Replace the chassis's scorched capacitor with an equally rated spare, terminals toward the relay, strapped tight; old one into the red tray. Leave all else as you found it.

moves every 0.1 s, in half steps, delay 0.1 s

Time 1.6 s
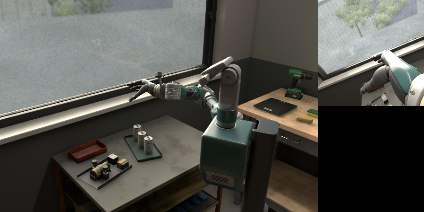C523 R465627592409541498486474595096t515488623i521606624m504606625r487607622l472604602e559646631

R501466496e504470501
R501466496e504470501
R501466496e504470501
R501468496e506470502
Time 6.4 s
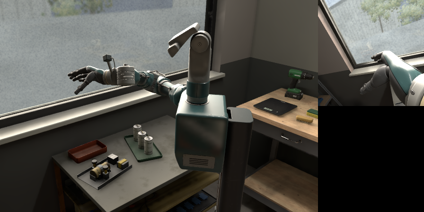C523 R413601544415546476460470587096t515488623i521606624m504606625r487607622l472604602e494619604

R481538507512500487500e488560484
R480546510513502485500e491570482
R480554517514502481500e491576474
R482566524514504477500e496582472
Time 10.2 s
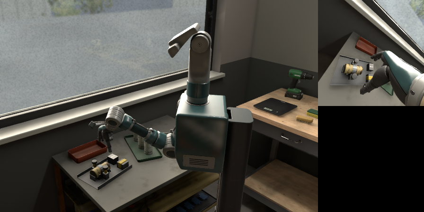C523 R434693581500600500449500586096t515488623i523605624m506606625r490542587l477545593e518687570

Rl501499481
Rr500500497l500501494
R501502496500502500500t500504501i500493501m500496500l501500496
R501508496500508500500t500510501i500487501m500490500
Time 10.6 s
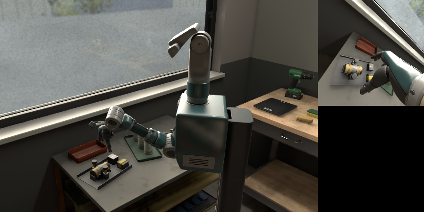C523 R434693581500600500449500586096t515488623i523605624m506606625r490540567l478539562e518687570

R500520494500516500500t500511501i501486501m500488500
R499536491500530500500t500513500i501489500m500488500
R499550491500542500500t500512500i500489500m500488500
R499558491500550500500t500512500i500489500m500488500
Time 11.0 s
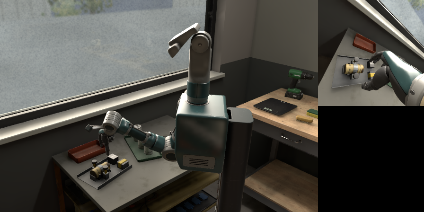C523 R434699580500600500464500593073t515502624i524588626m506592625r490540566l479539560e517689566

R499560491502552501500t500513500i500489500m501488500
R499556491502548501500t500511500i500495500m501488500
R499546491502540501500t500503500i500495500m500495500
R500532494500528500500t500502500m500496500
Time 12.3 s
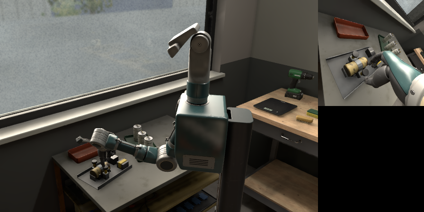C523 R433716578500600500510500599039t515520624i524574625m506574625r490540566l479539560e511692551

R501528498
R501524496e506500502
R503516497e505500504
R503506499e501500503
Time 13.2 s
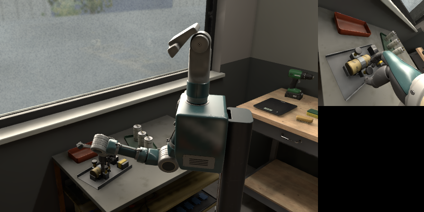C523 R433723578500600500510500599038t515520624i524572625m506573625r490540566l479539560e512693551

R503498497500482500500t500511500i500488500m500488500
R503498497500466500500t500510500i500494500m500489500
R501500496500448500500t500502499i499497499m500498499
R501502496500424500500t501512496i499493497m499494496r500500498l500501498e567492561
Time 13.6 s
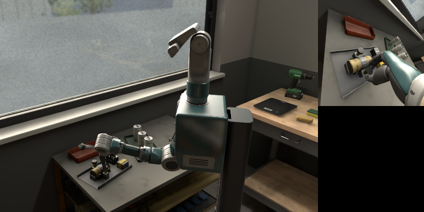C523 R433723579500600500490500600021t515528625i524564626m507564627r490540566l479539560e516693553

R501502496500404500500t501521492i498489496m499490494r500500497l501500497
R501500496498396499500t502522492i498488496m499489495l501500497
R501500496498396499500t502523492i498487496m500488495r500500497l501501497
R501500496498398499500r500500497l501500498e554436603
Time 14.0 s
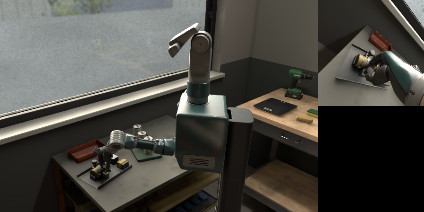C523 R433723578501600500428500570019t515530624i524563625m506564625r490540563l479539557e531689569

R501500496498398499500r500500497l500500498
R503500497498398499500i498488496r500500497l500500498
R503500497498400499500
R503500499498406499500r500501497l500501498
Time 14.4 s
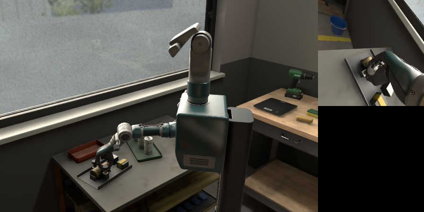C523 R433723578501600500400501500019t515529624i524562625m506564625r490540560l479540554e538674590

R501500498498410499500e464430554
R503500499498412499500e451444537
R502500501498412499500m499489496r499501499l500501499
R500500500498410499500
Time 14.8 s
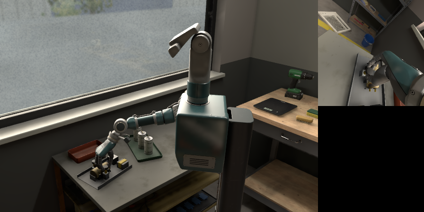C523 R433723578500600500422501438019t515529624i524562625m506564625r491541557l479541552e531658602

R500500500498404499500
R500500500501400498500r500501499
R501500498501398498500
R501500498501396498500
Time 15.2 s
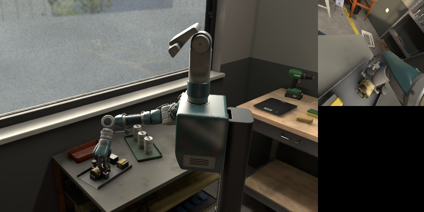C523 R433723578499600500482500402019t516529624i524563625m506563625r490542556l478541551e516660599

R501500498501396498500
R501500498501416496500
R501500498501456496500
R501500496
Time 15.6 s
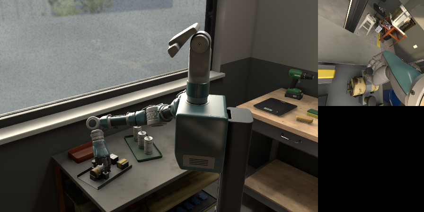C523 R433723578500600500545500411019t516529624i524563625m506563625r490543556l478541551e498658592

hold
hold
R499500496501502498500t500513496i499493498m500494498
R499500496500504500500t500501500i500499500m500499500
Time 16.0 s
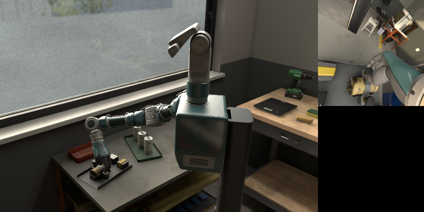C523 R433723579500600500547500412019t516529624i524563625m506564625r490543556l478541551e496658591

R499498496502512501500t500499500i500501500m500501500
R499496496503522499500t500499500i500501500m500501500
R499496496503534499500t500498500i500502500m500502500
R501494496500546500500t500498500i500502500m500502500e538500520
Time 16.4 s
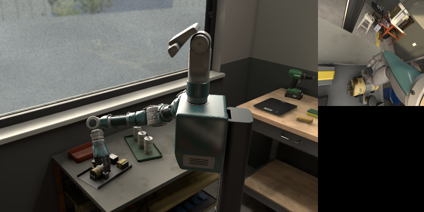C523 R432723578500600500536500407023t516527624i524565626m506565625r490543556l478541551e498659592

R503494497499572502500t500492500i499509500m500508500r500498502l500499502
R505496497501596503500t500494500r500499504l500499503
R505496497501608503500t499496500i499506500
R503496497501610503500i500501500r500499506l501499505
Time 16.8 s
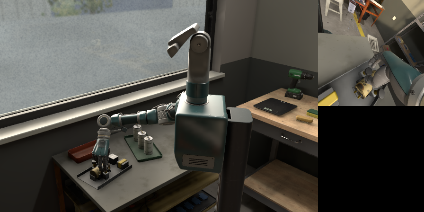C523 R432722578500600500478501402037t516521624i524573626m506573625r490541559l478540554e512659598

R501498496499604502500r500499505
R500500494499598502500r500499505l501499504e567494513
R500500494499592502500r500500502l500500502e558524489
R500498492501590503500r500500501e553562458
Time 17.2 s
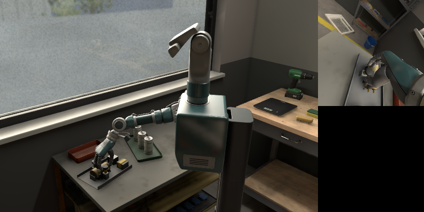C523 R433722578501600500417501445038t515520624i524573626m506574625r490540565l479539559e530658603

R502498494502594501500l500500501e541576442
R501500496502602501500
R500500500501606503500
R500500500501610503500
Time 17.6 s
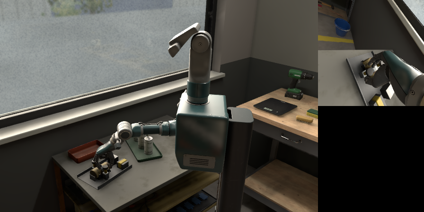C523 R433722578500600499401500514038t515520624i524573626m506574625r490540566l479539560e538672592

R501500498502612501500
R501500498503614499500
R501502498503614499500
R501504496503612499500
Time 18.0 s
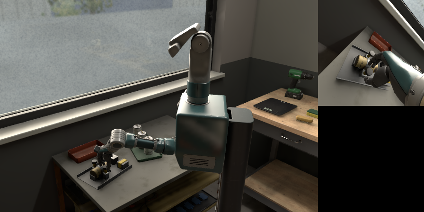C523 R432722578499600499443500582038t515520624i524573626m506574625r490540566l479539560e531689570

R503506497501602498500e411514422
R504504495501562498500
hold
hold
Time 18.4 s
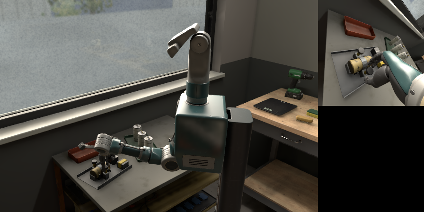C523 R432723578499600500498500600038t515520624i524573626m506574625r490540566l479539560e516693553

R503498497501500498500
hold
Rt500503500i500495500m501496500
R501498498500492500500t500509500i500489500m500491500
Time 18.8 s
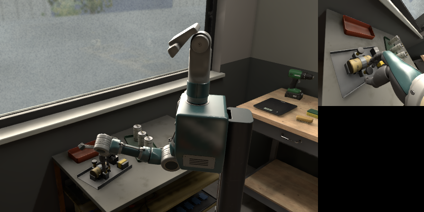C523 R433723578500600500498500600038t515520624i524573626m506573625r490540566l479539560e515693553

R503498499500480500500t500512500i500486500m500488500
R504500499500464500500t500511500i500493499m500489500
R503500497500446500500t500499500m500499499
R503500497501420498500t500504498i499496498m500498498r500500499l500500499
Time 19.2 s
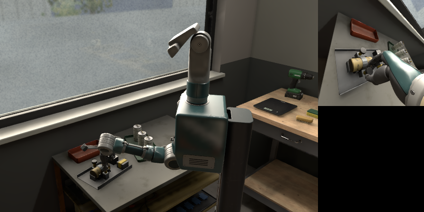C523 R433723578500600500478500598021t515528625i524564626m506565627r490540566l479539560e519693556

R501500496499398497500t501510496i498493498m500496497r500500497l501500497e576468591
R501500496498388499500t501513496i498492498m500494497
R501500496498388499500t501513497i499491498m500493498r500500497l501501497
R502498494498388499500r500500497l501500498
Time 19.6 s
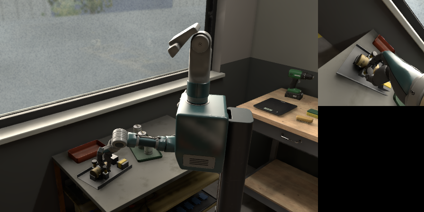C523 R433723579501600500418500557020t515529624i524563626m506565625r490540563l479539557e534687573

R502500494498388499500l500500498
R503500497498398499500t501514496r500500497l500500498
R503500497498408499500
R503500497498410499500t502514496r500501497l500501498e463424558
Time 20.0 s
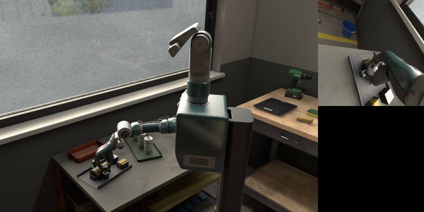C523 R433723578501600501402501482019t514528624i524562626m506564625r490540560l479540554e538669594

R502500501498412499500e451438541
R501500503498410499500
R502500501498402499500i498494498r499501499l500501498
R500500500498392499500
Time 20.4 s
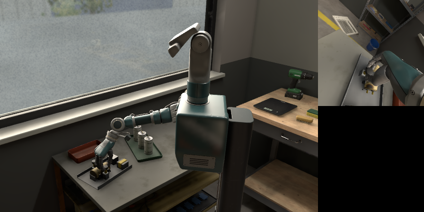C523 R433723578500600501435501424019t515528624i524562626m506564625r490541557l479541553e528658602

R501500498499388497500
R501500498499388497500i499492498m500495498r500501499
R501500498501388498500
R499500497501398498500
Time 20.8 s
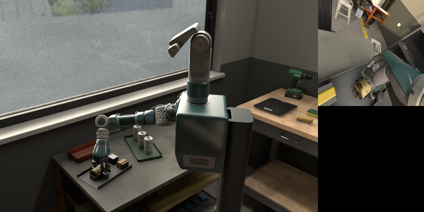C523 R433723578499600500511500401020t516529624i524563626m506564625r490542556l478541551e508660596

R499500497501438498500
hold
R503500497
hold
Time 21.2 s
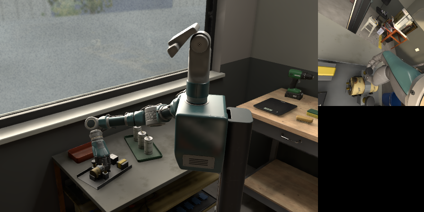C523 R432723578500600499547500412020t516529624i524563626m507564625r490542556l478541551e496658591

hold
R501498498t500510498i499495499m500496499r500501500
R499498497500504500500t500503500i500498500m500499500r500501500
R499498497500512500500t500499500i500501500m500501500r500499500
R501496498502522501500t500498500r500499500
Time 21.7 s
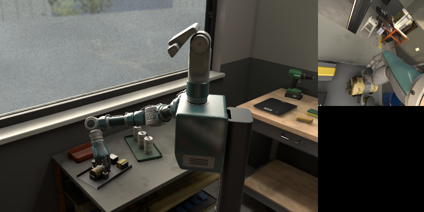C523 R432723578500600499546499411020t516528624i525563626m507565626r490543556l478542551e496658591

R501496498502534501500i499502499m500502499
R501494498500546500500t500498500i500502500m500502500
R503494499500572500500t500494500i499508499m500506500r500500502l500499501e562502530
R505496497502596501500t500494500i499510499m500506500r500500504l500499503
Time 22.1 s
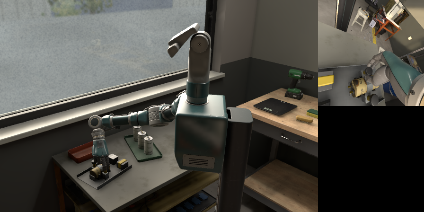C523 R432722578500600500523500403025t516526624i524566626m507567625r490542556l478541551e502659593

R505496497501608503500i499507499r500499503l500499503
R503498497501610503500i500502500r500499506l501499505
R501498498501604503500t499499500
R501498496501598503500r500500504l500500503e571492514
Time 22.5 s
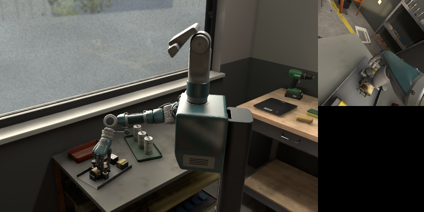C523 R432722579501600501449501414038t516521624i524574625m507573625r490541561l478540555e522659601

R500498492501592503500r500500502l500500502e562524488
R500498492499590504500r500500502l500500502e555562459
R502500494499594502500e543576444
R503502499502600501500
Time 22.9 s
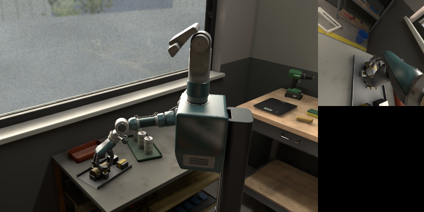C523 R432721578500600499406500467038t515520624i524574625m507573625r490541565l478540558e535664599

R500500500504606501500
R501498498504610501500l501499501
R501498498502612501500
R503500499502614501500
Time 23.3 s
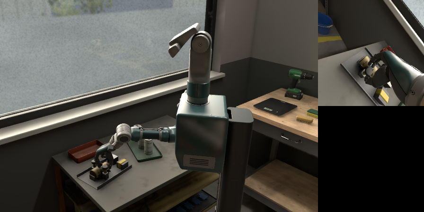C523 R432722578500600499409500543038t515520624i524574625m507573625r490541566l479539559e537681582

R503504499502614501500
R501506496503612499500
R501506496501602498500
R502502494501562498500
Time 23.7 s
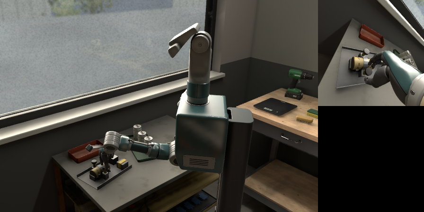C523 R432722579499600499471500596038t515520624i524574625m507573625r490541566l479539560e522693559

hold
hold
R503500497501500498500
R501500496501498498500t500503500i500497500m500497500
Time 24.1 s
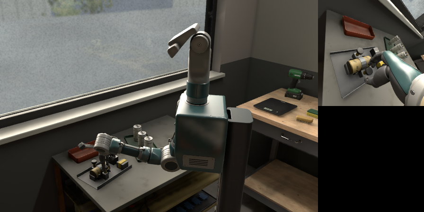C523 R432723578499600500498500600038t515520624i524574625m507573625r490541566l479539560e515693553

R499500496501492498500t500509500i500491500m500491500
R501500496500482500500t500512500i500488500m500488500e515498519
R503500497500464500500t500511500i500488500m500489500
R503500497500444500500t500500499i500501499m499500499l500500499
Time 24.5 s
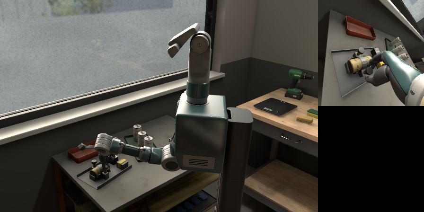C523 R432723578500600500492500600023t515528624i524566626m507566626r490541566l479539560e517693554

R501500496500420500500t500506498i499500499m499499498r500500498l500501498
R501500496498400499500t501512496i498498498m499497497r500500497l500500497e577468589
R501498496498390499500i499495499m500495498l501500497
R501498496500388500500t500512497i499493498m500493498r500500497l501500497
